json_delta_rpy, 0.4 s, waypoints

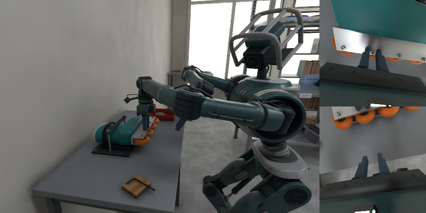R 381 98 108, 50 -1 -86, 0 -100 1, 26. L 535 98 96, 1 -1 -100, -6 -100 1, 17. Base. Camera 330 831 438, 18 -94 -30, -98 -18 -1

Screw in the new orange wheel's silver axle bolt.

{"right": {"position": {"x": -0.1, "y": -0.1, "z": -0.1}}, "left": {"position": {"x": -0.1, "y": -0.1, "z": -0.2}, "rotation": {"roll": -0.2, "pitch": 0.3, "yaw": 51.0}, "grip": 0.16}, "base": {"forward": 0.0, "left": -0.1, "turn_left": 0.0}}
